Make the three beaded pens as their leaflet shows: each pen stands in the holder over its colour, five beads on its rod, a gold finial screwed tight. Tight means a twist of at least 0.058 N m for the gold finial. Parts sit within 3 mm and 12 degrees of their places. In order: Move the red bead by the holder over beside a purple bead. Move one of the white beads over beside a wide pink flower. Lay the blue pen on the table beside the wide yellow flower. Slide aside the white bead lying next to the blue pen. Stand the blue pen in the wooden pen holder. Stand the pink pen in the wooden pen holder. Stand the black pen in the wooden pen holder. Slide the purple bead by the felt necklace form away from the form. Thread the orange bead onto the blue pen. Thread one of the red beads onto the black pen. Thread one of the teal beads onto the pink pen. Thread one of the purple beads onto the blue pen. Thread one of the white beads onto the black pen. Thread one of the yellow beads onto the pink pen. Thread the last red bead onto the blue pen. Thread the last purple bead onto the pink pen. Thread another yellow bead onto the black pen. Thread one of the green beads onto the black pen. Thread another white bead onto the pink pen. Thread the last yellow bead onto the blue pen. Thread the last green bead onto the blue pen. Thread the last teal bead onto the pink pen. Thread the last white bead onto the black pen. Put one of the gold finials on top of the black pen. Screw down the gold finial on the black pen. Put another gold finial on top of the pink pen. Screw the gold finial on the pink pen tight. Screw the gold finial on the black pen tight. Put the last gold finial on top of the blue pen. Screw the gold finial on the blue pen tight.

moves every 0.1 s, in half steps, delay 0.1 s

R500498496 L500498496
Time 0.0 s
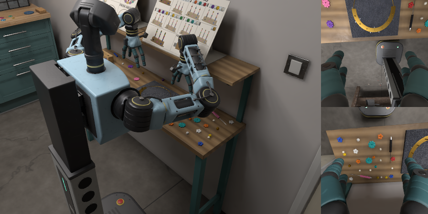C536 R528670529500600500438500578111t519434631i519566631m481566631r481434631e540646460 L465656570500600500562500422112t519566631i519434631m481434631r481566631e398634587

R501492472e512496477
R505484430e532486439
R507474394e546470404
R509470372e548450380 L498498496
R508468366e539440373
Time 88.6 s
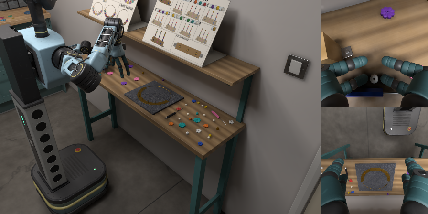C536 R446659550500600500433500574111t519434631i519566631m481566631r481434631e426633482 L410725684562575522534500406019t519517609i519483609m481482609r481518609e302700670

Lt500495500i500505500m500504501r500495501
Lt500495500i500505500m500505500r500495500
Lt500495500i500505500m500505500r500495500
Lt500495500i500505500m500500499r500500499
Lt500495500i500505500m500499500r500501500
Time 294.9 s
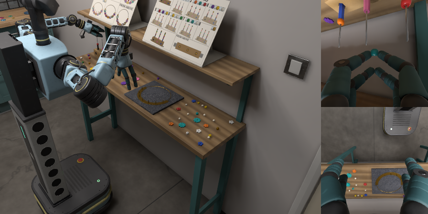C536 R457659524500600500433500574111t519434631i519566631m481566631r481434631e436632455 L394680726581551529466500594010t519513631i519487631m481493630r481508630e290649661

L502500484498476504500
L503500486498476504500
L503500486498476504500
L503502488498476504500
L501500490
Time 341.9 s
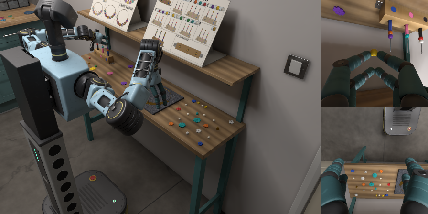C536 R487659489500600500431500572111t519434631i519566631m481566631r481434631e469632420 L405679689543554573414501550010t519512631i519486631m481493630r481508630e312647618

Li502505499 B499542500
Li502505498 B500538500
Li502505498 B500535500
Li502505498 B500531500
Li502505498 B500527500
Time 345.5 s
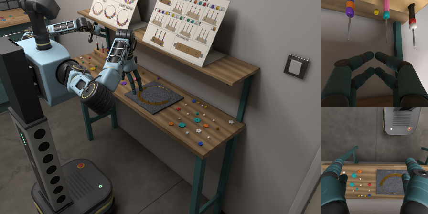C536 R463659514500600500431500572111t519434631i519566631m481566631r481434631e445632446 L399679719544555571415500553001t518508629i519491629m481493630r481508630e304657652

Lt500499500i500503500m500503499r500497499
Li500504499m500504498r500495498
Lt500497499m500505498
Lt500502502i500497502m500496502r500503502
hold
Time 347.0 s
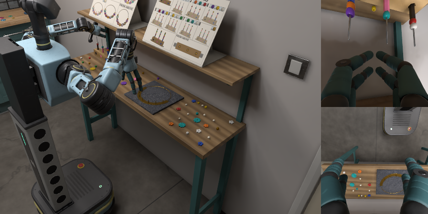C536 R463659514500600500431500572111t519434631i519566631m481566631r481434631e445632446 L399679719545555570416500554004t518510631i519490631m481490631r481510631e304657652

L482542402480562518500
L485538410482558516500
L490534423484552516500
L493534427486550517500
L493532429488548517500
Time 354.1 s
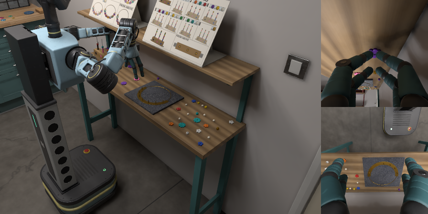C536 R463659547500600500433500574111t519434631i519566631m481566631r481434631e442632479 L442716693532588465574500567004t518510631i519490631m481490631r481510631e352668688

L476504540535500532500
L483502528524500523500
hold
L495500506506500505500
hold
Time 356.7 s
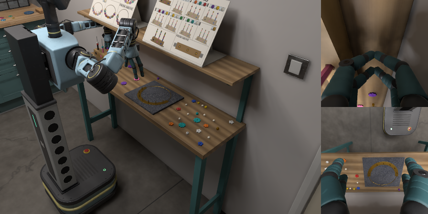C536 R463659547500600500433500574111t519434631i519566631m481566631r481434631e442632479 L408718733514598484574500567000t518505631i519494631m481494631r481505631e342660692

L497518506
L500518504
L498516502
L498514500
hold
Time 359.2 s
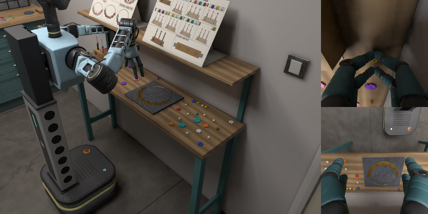C536 R463659547500600500433500574111t519434631i519566631m481566631r481434631e442632479 L428722711514598484574500567000t518505630i519495631m481494631r481505631e351664689

L530498465
L525498468
L521498472
L519498476
L516498482
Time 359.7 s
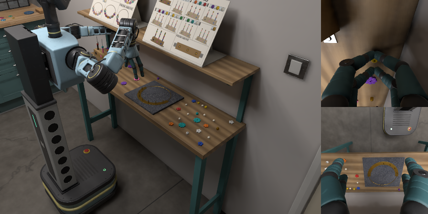C536 R463659547500600500433500574111t519434631i519566631m481566631r481434631e442632479 L435722704514598484574500567000t518505630i519495631m481494631r481505631e355664688

L509498487
L503498494
L492492503
L483484510
L476474516
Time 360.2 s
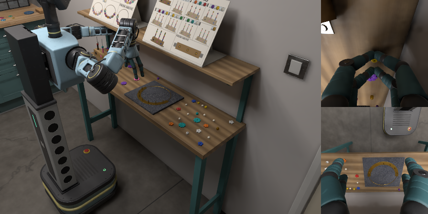C536 R463659547500600500433500574111t519434631i519566631m481566631r481434631e442632479 L437722702514598484574500567000t518505630i519495631m481494631r481505631e356664687

L476470518
L481476512
L489486507
hold
hold
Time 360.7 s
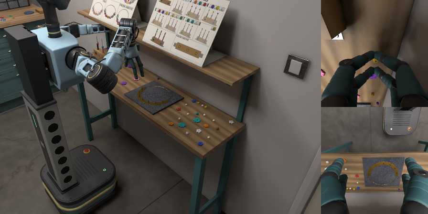C536 R463659547500600500433500574111t519434631i519566631m481566631r481434631e442632479 L433718705514598484574500567000t518505630i519494631m481494631r481505631e353663689

hold
L513496473496488496500t500493497i500513493m500512494r500487493
L523492448491474491500t500502499i500501497m500501498r500499497
L521490430487464485500t500513500i500488499m500488500r500512499
L504490426486460482500t500516500i500484500m500484500r500516500
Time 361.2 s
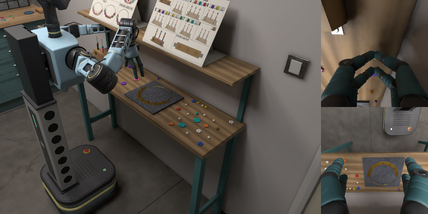C536 R463659547500600500433500574111t519434631i519566631m481566631r481434631e442632479 L436717700518597483568500573000t518507630i519493631m481493631r481506631e351664689

L473492429486458482500t500513501
L449494432488458483500
L430496435488458481500
L422496434488458481500
L418498433490458479500r500501500
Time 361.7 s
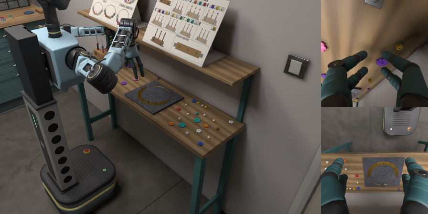C536 R463659547499600500433499574111t519434631i519566631m481566631r481434631e442632479 L431716688534593484546499589027t518522631i519479631m481478631r481521631e336667691

L418496437490458479500
L419492451492458479500
L420486472492458479500
L423478502494458479500
L425472530496460479500
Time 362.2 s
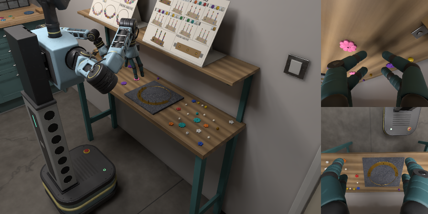C536 R463659547499600500433499574111t519434631i519566631m481566631r481434631e443632479 L415714677551586492516499599028t518522631i519478631m481478631r481522631e311663689

L426466553498460480500
L429462565500460480500
L429462569502458478500
L429462569502458478500
L429462569504458478500
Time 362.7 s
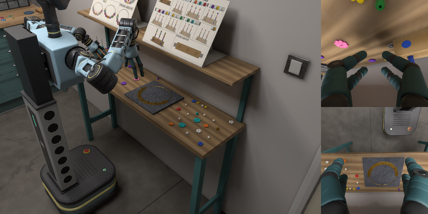C536 R463659547499600500433500574111t519434631i519566631m481566631r481434631e443632479 L399707689564576511483500599028t518522631i519478631m481478631r481522631e288646679

L433462566506460481500
L451474545505472486500
L473486525
hold
hold
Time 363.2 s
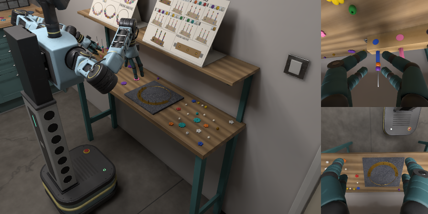C536 R463659547500600500433500574111t519434631i519566631m481566631r481434631e443632479 L389701699568568527463500593028t518522631i519478631m481478631r481522631e281637672

hold
hold
B498497500
B492487500
B483474500
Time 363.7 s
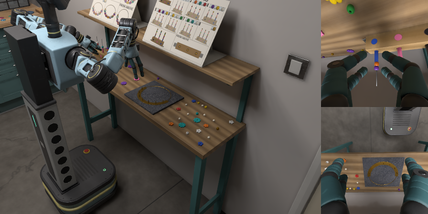C536 R463659547500600500433500574111t519434631i519566631m481566631r481434631e443632479 L389701700568568527463500593028t518522631i519478631m481478631r481522631e281637671

B475463499
B470457499
B469454499
B472457499
B477465499
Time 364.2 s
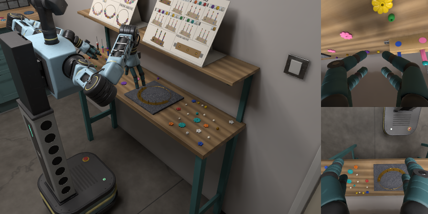C536 R466659520500600500433500575111t519434631i519566631m481566631r481434631e447632450 L393700673568568527463500593028t518522631i519478631m481478631r481522631e286637644

L499502506 B485477500
B493490500
hold
hold
hold
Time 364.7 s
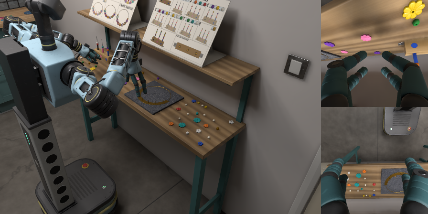C536 R468659511500600500433499575111t519434631i519566631m481566631r481434631e448632443 L395701663568568527463500593028t518522631i519478631m481478631r481522631e287636636

hold
L501496494500500500500
hold
hold
hold
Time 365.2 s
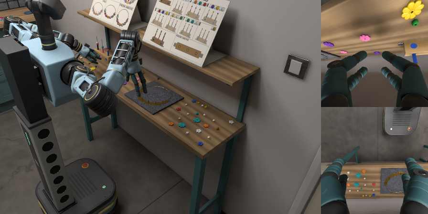C536 R468659511500600500433500575111t519434631i519566631m481566631r481434631e448632443 L395701664568568527463500593028t518522631i519478631m481478631r481522631e287636636

L531506529
L562510559500498500500
L590516584
L597518592
L599518593
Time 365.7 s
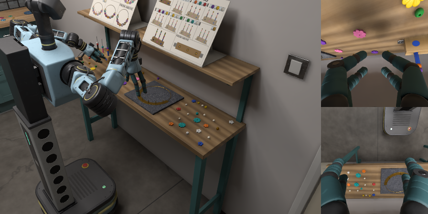C536 R468659511500600500433500575111t519434631i519566631m481566631r481434631e447632443 L405703673568569527463500593028t518522631i519478631m481478631r481522631e296648646

L599516593
L599516591
L599516593
L599516593e620550526
L594514588
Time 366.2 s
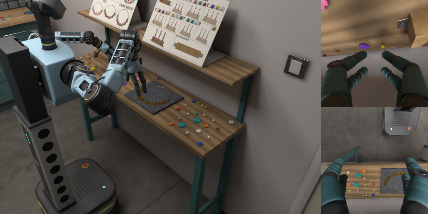C536 R468659511500600500433500575111t519434631i519566631m481566631r481434631e447632443 L425707693568569526463501593028t518522631i519478631m481478631r481522631e318664654

L566510561
L535504532
L511500511
hold
hold
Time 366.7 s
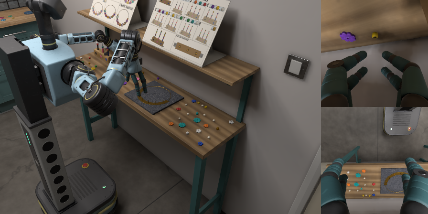C536 R468659511500600500433500575111t519434631i519566631m481566631r481434631e447632443 L436709702568569527463501593028t518522631i519478631m481478631r481522631e329667655

hold
hold
hold
L498498500
L498498502
hold
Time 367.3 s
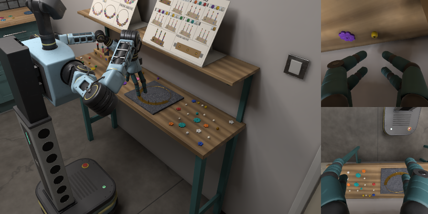C536 R468659511500600500433500575111t519434631i519566631m481566631r481434631e447632443 L436709703568568527462500593028t518522631i519478631m481478631r481522631e329667655

hold
hold
L500518498503500490500
L500534498508500481500
L500546498511500475500
L500546498510500477500
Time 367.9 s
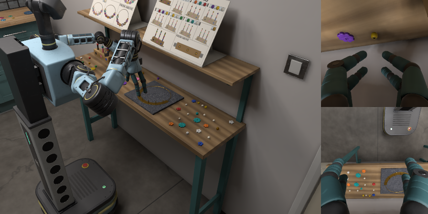C536 R468659511500600500433500575111t519434631i519566631m481566631r481434631e447632443 L436711703570565528462500593028t518522631i519478631m481478631r481522631e328668655

L502540498508500483500
L502532498505500488500
L502526500
L502520500
L502512500
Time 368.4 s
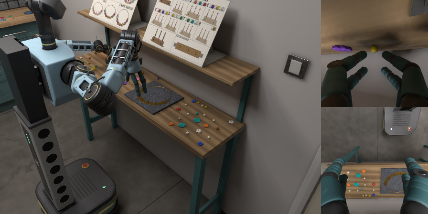C536 R468659511500600500433500575111t519434631i519566631m481566631r481434631e447632443 L437719703578555531462500593028t518522631i519478631m481478631r481522631e327673653

hold
hold
hold
Lt500495500i500505500m500510500r500495500
hold
Lt500495500i500505500m500505500r500495500
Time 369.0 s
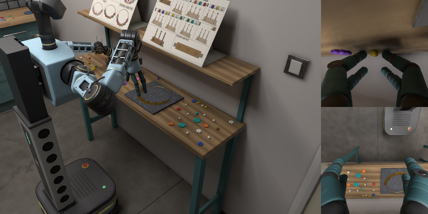C536 R468659511500600500433500575111t519434631i519566631m481566631r481434631e447632443 L438720703578555532462500593026t518521631i519479631m481479631r481521631e328674653

Lt500495500i500505500m500504500r500495500
Lt500495500i500505500r500495500
Lt500499500i500502500m500502500r500498500
Lt500496499i500507498m500507498r500493498
Lt500493497i500512496m500512496r500489496
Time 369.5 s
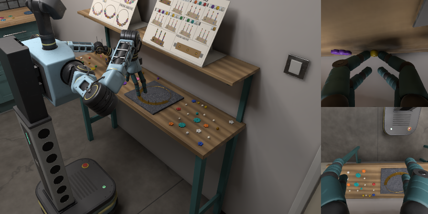C536 R468659511500600500433500575111t519434631i519566631m481566631r481434631e447632443 L438720703578555532462500593013t518514631i519485631m481487631r481514631e328673653

Lt500495498i500508497m500507497r500493497
Lt500495498m500504498
Li500506498m500501500r500499500
hold
Lt500496499
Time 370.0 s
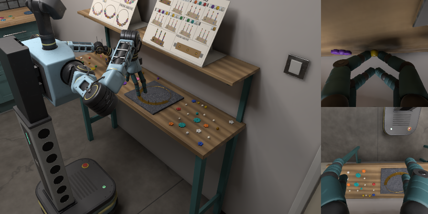C536 R468659511500600500433500575111t519434631i519566631m481566631r481434631e447632443 L438720703578555532462500593010t518513631i519487631m481494629r481508629e328673653

hold
L498498498
L496488498
L492474495498500498500
L483454492498496498500
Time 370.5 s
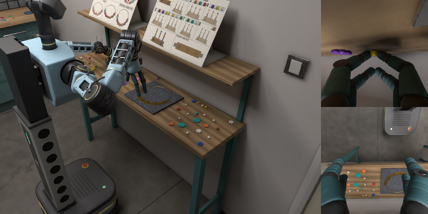C536 R468659511500600500433500575111t519434631i519566631m481566631r481434631e447632443 L437720703578555532462500593010t518513631i519487631m481494629r481508629e327673653

L471440485498494498500
L454426477500488500500
L441416470500484500500
L429408465500480500500t500495498i500508497m500503499r500498499
L426404460500478500500t500494498i500509497r500497499
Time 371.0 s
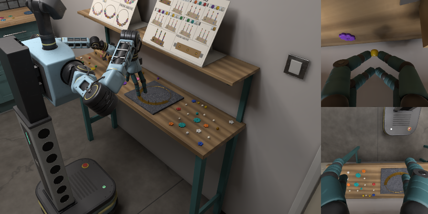C536 R468659511499600500433500575111t519434631i519566631m481566631r481434631e447632443 L431708700576554536457501590010t518513631i519487631m481494629r481508629e318668653

L424402460500478500500
L424404460500478500500
L423410468500478500500
L426416480500478500500
L435432509500478500500
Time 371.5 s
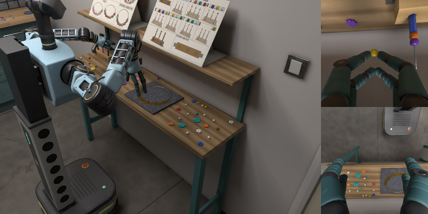C536 R468659511499600500433500575111t519434631i519566631m481566631r481434631e447632443 L415688693569554548443500582009t518512631i519487631m481494629r481508629e303655649

L444452540500476500500
L452470576500476500500
L457486602498476500500
L462494617500478500500
L464498615500478500500
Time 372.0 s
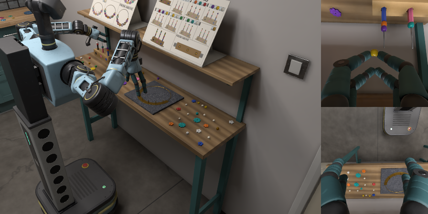C536 R468659511500600500433500575111t519434631i519566631m481566631r481434631e447632443 L404679702561554558430501572009t518512631i519487631m481494629r481508629e298648647

L474498582500484500500
L483500545
hold
L498498502502498500500
hold
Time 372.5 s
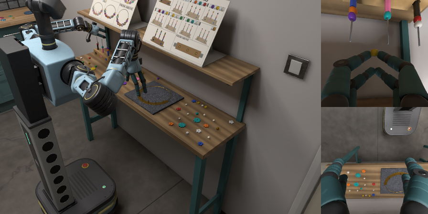C536 R468659511500600500433500575111t519434631i519566631m481566631r481434631e447632443 L399679718555555563424501565009t518512631i519487631m481494629r481508629e301652649

hold
hold
L494502503500514500500
L487504509500530500500
L480506514500542500500
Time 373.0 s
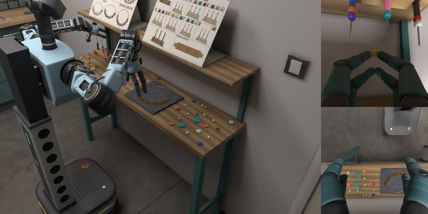C536 R468659511500600500433500575111t519434631i519566631m481566631r481434631e447632443 L399679718555555563424501566009t518512631i519487631m481494629r481508629e301652648

L478506518500546500500
L478504520500548500500
L480502518502546498500
L487498511502534498500
hold
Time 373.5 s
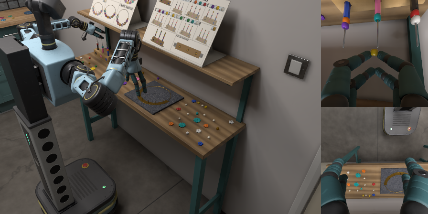C536 R468659511500600500433500575111t519434631i519566631m481566631r481434631e447632443 L395681722571555543448501586009t518512631i519487631m481494629r481508629e299650647

hold
hold
hold
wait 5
L498500496500502500500
L498504498
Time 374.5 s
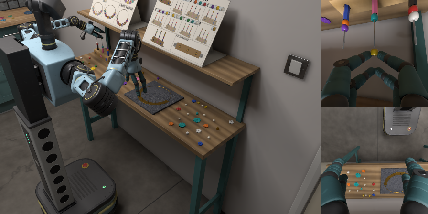C536 R468659511500600500433500575111t519434631i519566631m481566631r481434631e447632443 L395681722575555537455500590009t518512631i519487631m481494629r481508629e299650648

L498506498500502498500
L498506498
L498504498
hold
hold
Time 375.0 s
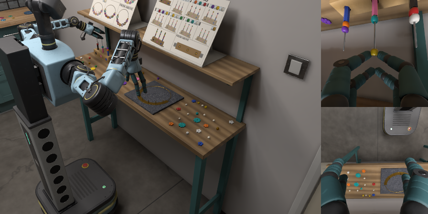C536 R468659511500600500433500575111t519434631i519566631m481566631r481434631e447632443 L395682722576554536456501590009t518512631i519487631m481494629r481508629e299650648

hold
L500516498
L500532498500500502500
L498544498
L498546498
L498544498
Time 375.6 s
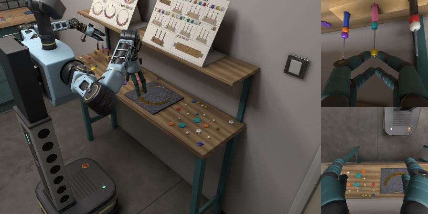C536 R468659511500600500433500575111t519434631i519566631m481566631r481434631e447632443 L395687722576555536456500590009t518512631i519487631m481494629r481508629e299652648

L498540498
L498532498
L498526498
hold
Lt500497499i500507497
